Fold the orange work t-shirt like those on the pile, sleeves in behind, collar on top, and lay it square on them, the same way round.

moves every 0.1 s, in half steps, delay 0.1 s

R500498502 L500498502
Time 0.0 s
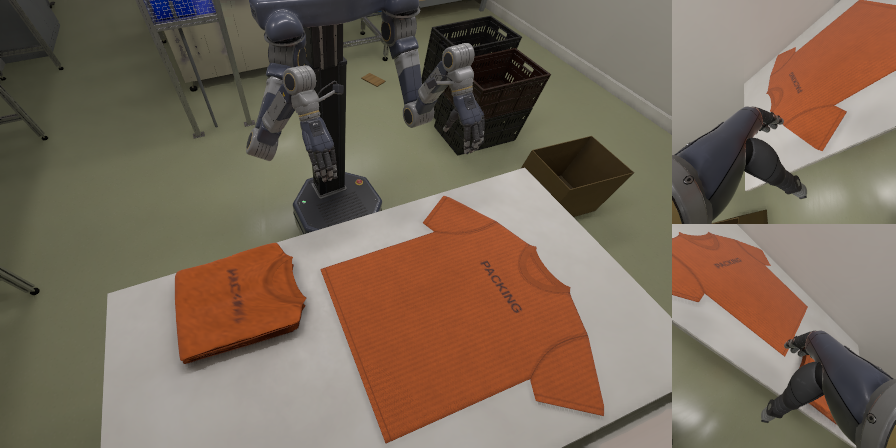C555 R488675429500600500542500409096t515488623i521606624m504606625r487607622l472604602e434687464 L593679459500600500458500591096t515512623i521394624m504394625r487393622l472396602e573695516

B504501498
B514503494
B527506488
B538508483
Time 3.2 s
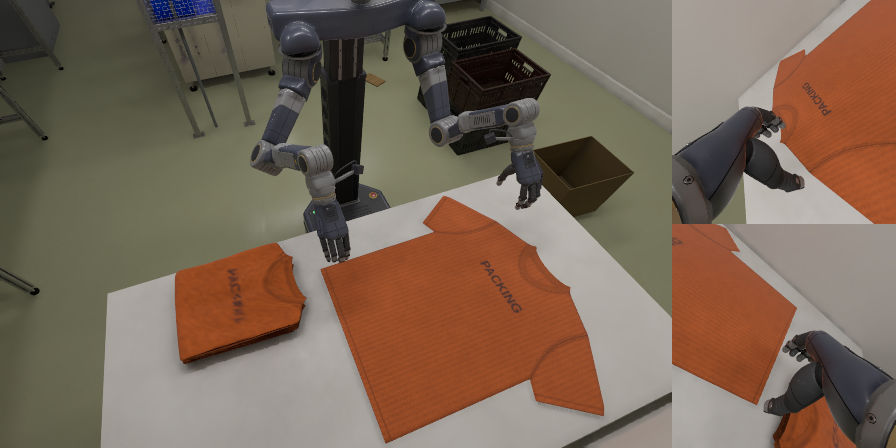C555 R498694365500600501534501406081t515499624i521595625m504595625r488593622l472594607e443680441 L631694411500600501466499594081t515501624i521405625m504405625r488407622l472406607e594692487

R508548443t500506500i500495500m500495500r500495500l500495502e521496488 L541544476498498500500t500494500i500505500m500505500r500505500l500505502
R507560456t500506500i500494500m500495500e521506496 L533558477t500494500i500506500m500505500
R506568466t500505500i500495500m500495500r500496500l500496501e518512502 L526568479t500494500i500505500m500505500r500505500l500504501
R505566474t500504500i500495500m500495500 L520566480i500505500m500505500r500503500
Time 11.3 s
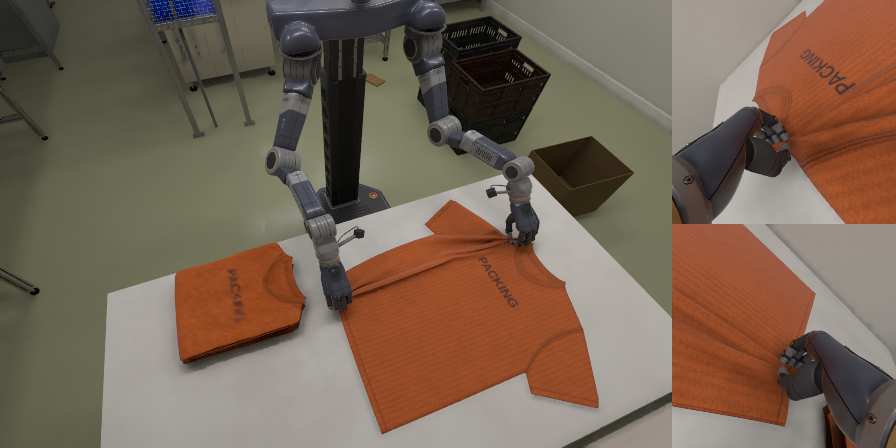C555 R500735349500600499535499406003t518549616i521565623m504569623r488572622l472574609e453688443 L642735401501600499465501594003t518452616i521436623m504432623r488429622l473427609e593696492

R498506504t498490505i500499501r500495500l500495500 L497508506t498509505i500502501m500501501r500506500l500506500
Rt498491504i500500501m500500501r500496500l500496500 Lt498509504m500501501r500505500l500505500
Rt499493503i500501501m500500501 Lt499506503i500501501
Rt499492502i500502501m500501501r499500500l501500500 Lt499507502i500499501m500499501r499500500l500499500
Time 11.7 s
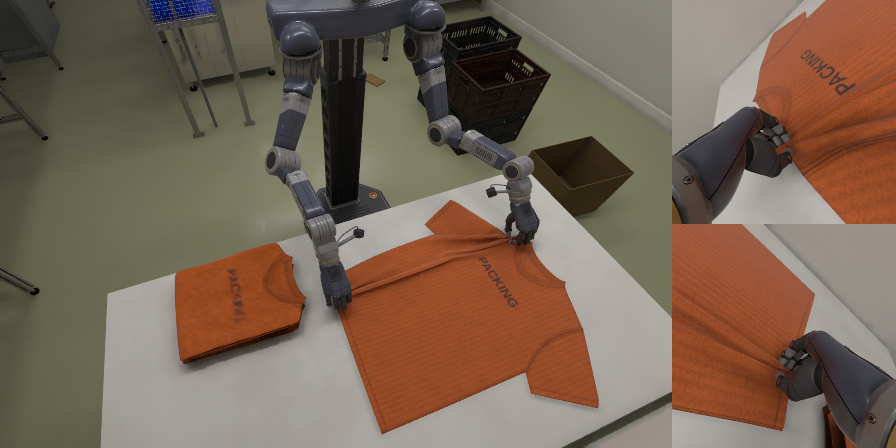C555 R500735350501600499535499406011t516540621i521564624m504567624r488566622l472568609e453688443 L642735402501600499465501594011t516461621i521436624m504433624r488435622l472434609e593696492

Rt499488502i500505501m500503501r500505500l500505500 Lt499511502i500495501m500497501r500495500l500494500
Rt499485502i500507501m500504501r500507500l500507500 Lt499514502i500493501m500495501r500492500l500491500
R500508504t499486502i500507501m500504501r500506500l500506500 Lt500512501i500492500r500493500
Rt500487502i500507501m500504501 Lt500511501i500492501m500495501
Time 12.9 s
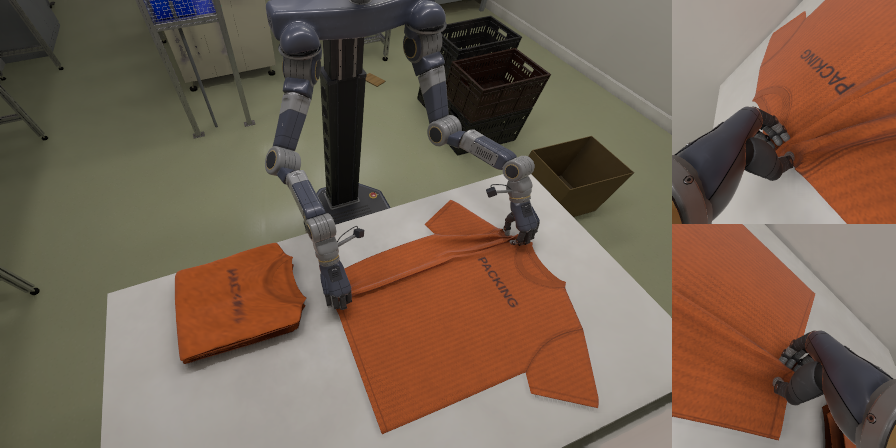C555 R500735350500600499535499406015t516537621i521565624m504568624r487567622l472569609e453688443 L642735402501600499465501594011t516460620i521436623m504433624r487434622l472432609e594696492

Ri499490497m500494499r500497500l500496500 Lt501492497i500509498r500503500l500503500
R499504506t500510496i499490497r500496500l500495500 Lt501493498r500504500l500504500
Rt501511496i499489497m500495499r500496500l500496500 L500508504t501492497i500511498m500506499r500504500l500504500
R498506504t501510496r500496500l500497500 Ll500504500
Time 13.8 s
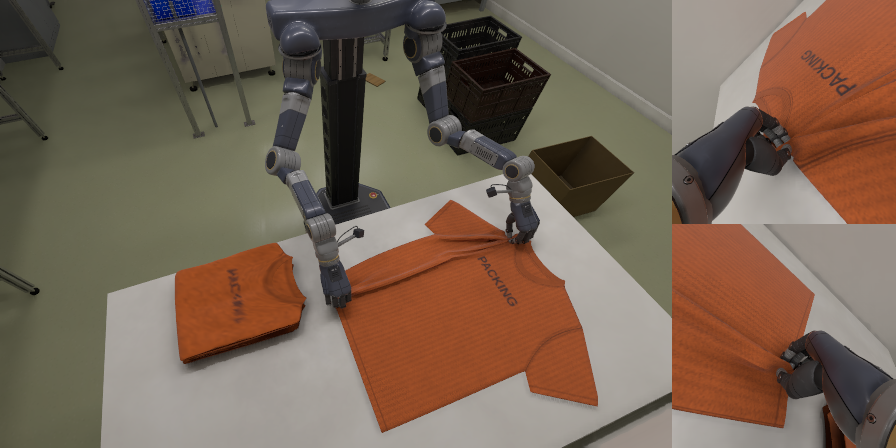C555 R500735350501600499535499406000t517547619i521561624m504560624r487559622l472560609e453688443 L642735402501600499465501594000t517454619i520439624m504439625r487441621l472440609e593696492

Rt502520490i499482494r500499500l500499500 Li500518494l501501500
Rm501493497r500498500l500498500
Rt502521489i500481493m500492497 L498510504t502479489i499519493m500510496r501503500l500502500
Rr500498500 Ll500502500
Rm500491497l500499500 Lt502478488i499520492l500502500
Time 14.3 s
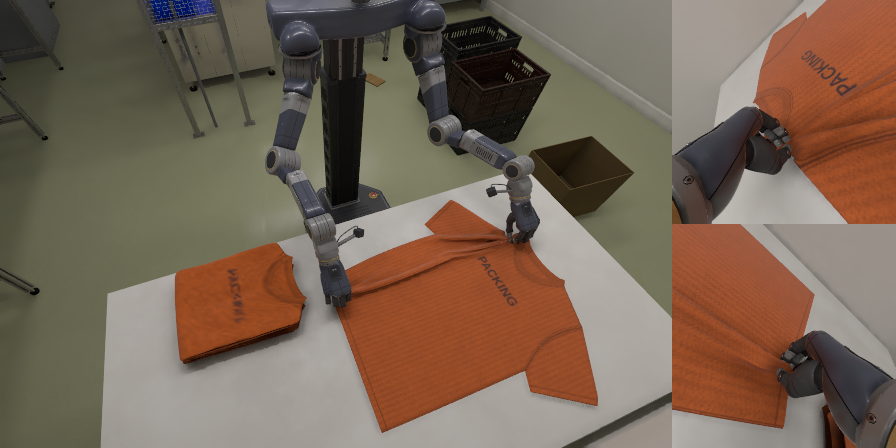C555 R500735350501600499535499406000t518547620i521561625m504560624r487557622l472559609e453688443 L642735402501600499465501594000t517454620i521439625m504440625r487443622l472442609e593696492

Ri498480493 Lm501510496r500502499
Rt501522488m501492497r500499500
R500508504l501499500 L498510504
Rt502523488i500480492m501492497r500499500l501498500 Lr500502500l500501500
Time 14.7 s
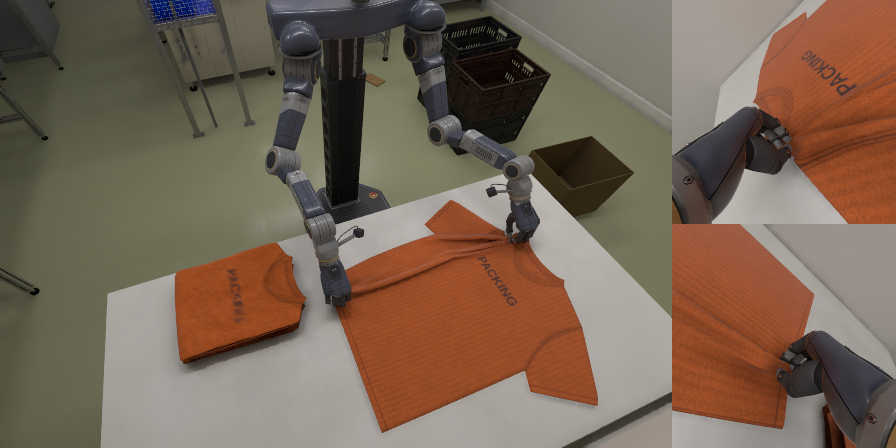C555 R500734350501600499535499406000t517546620i520561625m503558624r487555622l472558609e453688443 L642734402501600499465501594000t519454620i523439625m504441625r487444622l473443609e594696492

Ri500479492r500499500 Lt501477488
Rt502524487m501491496
Rr500498500
Rl500499500 Lm500511495r500502499
hold
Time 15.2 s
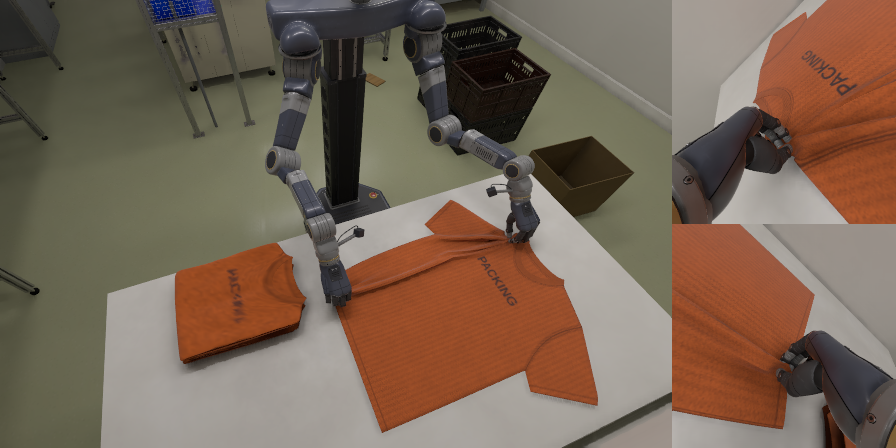C555 R500734350501600499535499406000t517547621i520561626m504558625r487553622l473555609e453688443 L642734402501600499465501594000t519454620i523439625m504441625r487444622l472444609e594696492

R498508502
R498502504 L496502504
R496494504 L496494504
R496480502i500478491 L498482502500502500500i497521492
R498466502498502500500 L500468502496502500500t501477487l500501500
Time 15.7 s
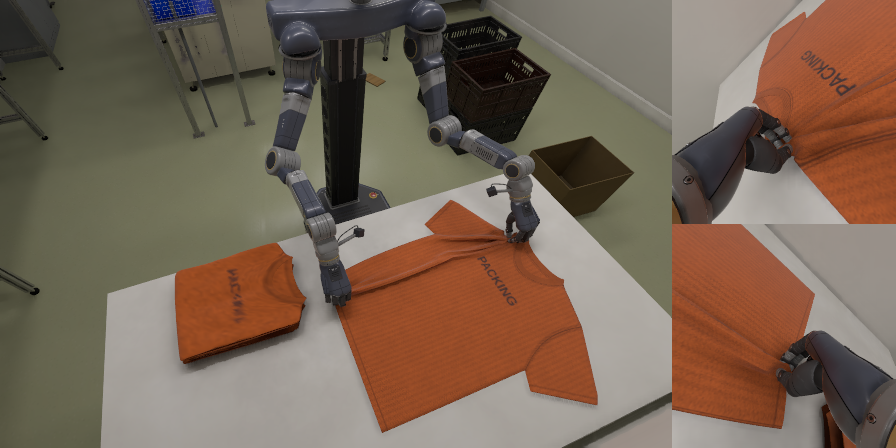C555 R500733350500600500535500406000t517547621i520561626m504558625r487553622l473555609e453688443 L642733402501600500466500594000t519454621i524439626m503441625r487445622l472444609e594696492

R498456504496502500500 L500456504r500502500
R498452504496500500500 L499452506498500500500t501476487i496521491
R498452504494500499500 L500452504494500499500
R500454504492500497500 L500454504490500497500
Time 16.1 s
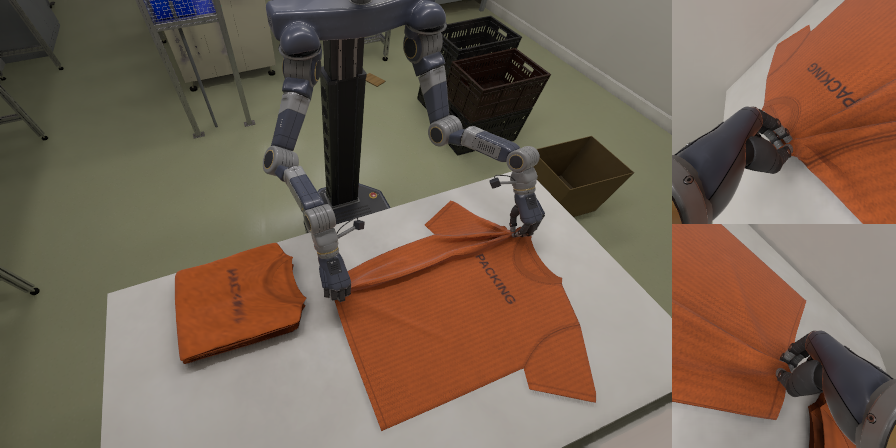C555 R499723350501600496534496406000t518547621i521561626m504558625r487553622l473555609e451687443 L642723402501600496466504594000t518454621i522439626m503441625r487446622l472445609e594696491

R497454506490500497500 L499454506490500497500i498522491r501502499
R497452506488500497500 L499452508490500497500t502476487
R497452506489500495500 L499452508488498497500
R497454508490500495500e486498502 L499454506488498497500
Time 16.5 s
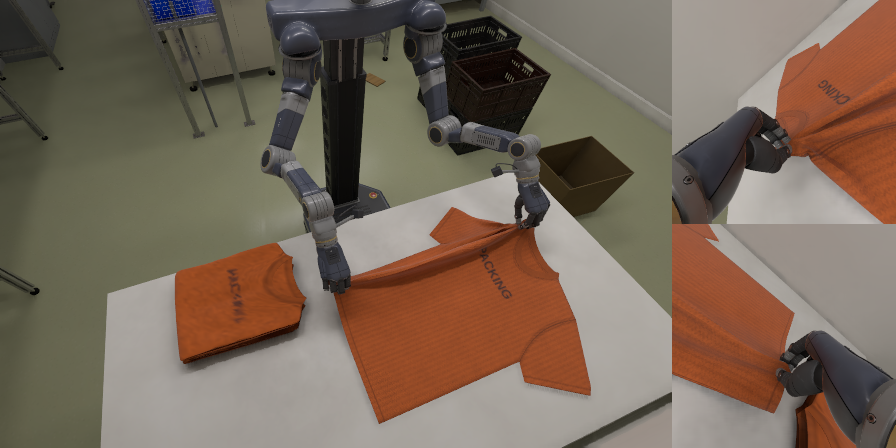C555 R499713350504599488534487407000t518547621i521561626m504558625r487553622l473555609e448688445 L642713403504599488466513593000t517454621i520439626m503442625r488446622l472445609e593697492

R499454508490500497500e488496503 L497456506489500495500m501511496
R499454506488500497500e492498503 L497454506489500495500
R497454506489500495500m501490496 L499454508488500497500l500501500
R497454506489500495500 L499454508490500497500t502475486i500523491
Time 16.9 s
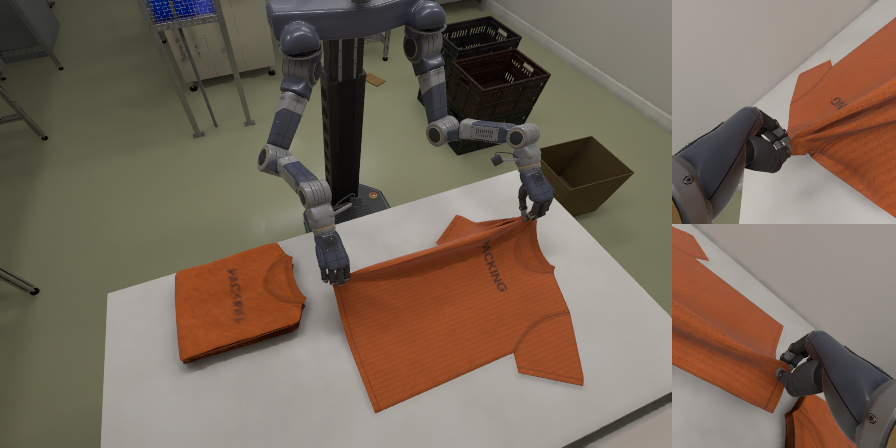C555 R499703351507598480533478408000t518547621i521561626m504558625r487553622l473555609e446688446 L641703403507598479467522592000t517454621i520439626m503442626r488447621l472445609e593698493

R497454510488500497500 L499454510488500497500m501511495
R496454514488500497500t502524486 L497454512489500495500r500501500
R496454514489500495500 L494454513489500495500t500474486l500501500
R494454513489500495500 L494454513488500497500m502512494
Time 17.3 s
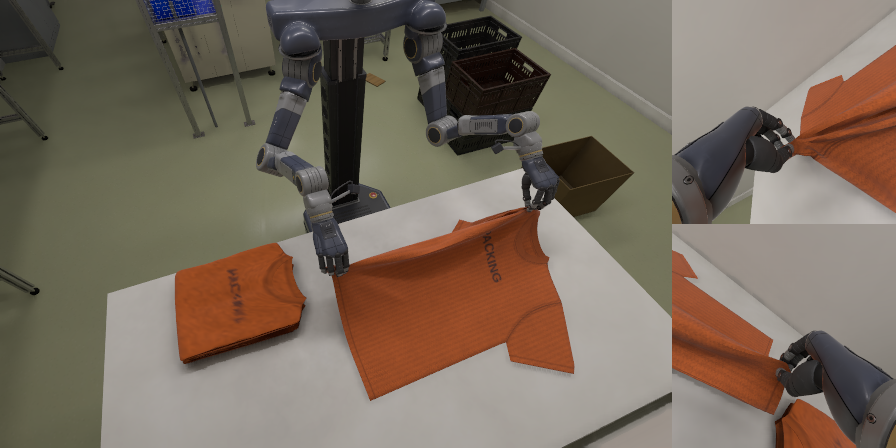C555 R499692353510595471532469411000t518547621i521561626m504558625r487553622l473555609e444689447 L641693405511595471467531589000t521455621i528440626m503441626r488448622l472446609e593698494

R494456513488500497500 L496456516488500497500r500501500
R496456514488500497500 L496456516489500495500t499473485m501513494
R496456514489500495500e490498503 L496456514489500495500
R494454513489500495500 L496456514488500497500
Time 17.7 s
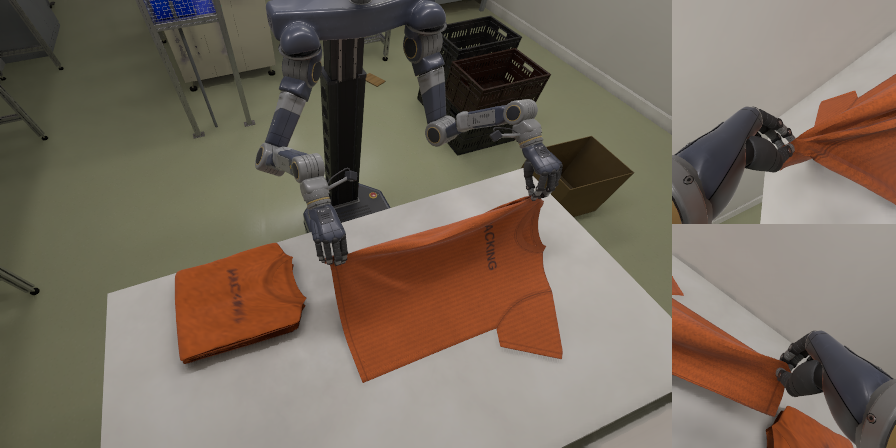C555 R498683355513592462531460414000t518547621i521561626m504558625r487553622l473555609e442689449 L640683407514592463469540586000t521454622i528440626m504441627r488449622l472447609e592699495

R494454513489500495500 L494454513486500496500r500501500
R494456513488500497500 L494454513486500496500
R496460514488500497500 L496460514490500497500
R497464512490500497500 L497466512492500497500
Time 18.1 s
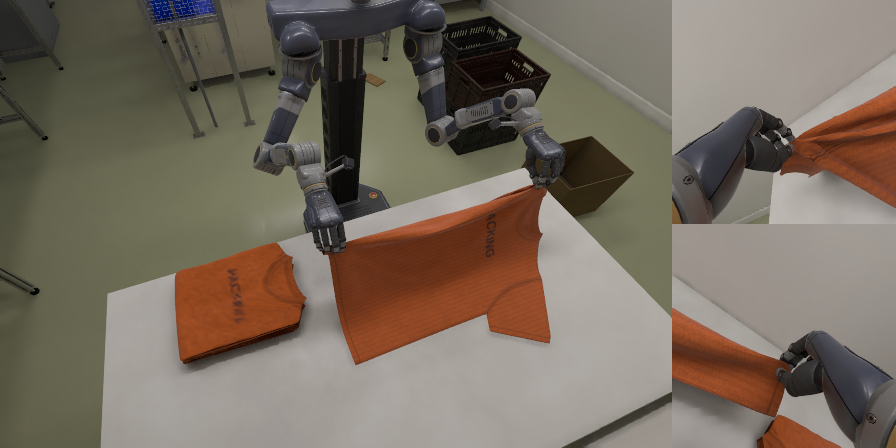C555 R497673357516587454530451418000t518547621i521561626m504558626r487553622l473555609e441689450 L639673410516588454470548582000t521454622i528440626m504442627r488449622l472447609e593699494

R497474510492500497500 L497474508492500497500
R497482508 L499482506494500497500
R500490504 L499490506
hold
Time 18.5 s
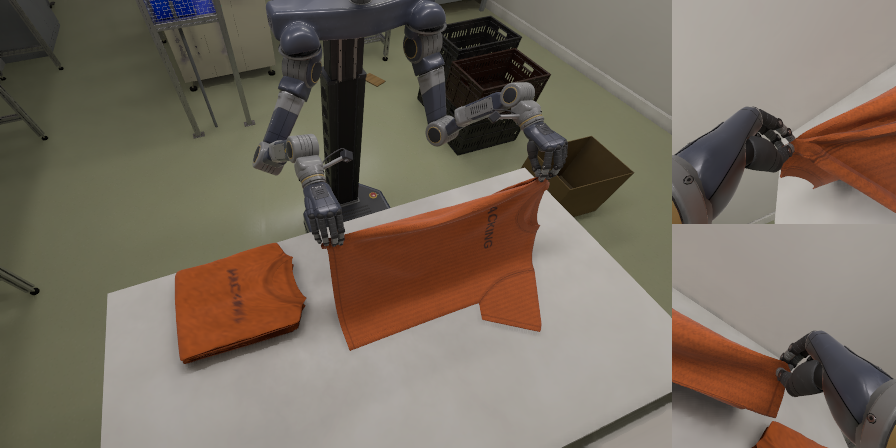C555 R496669358517586451529448419000t518547621i521561626m504558626r487553622l473555609e441689450 L639669410518585451471552580000t521454622i528440626m504442627r488449622l472447609e593699494

hold
R500498502498500500500
hold
hold
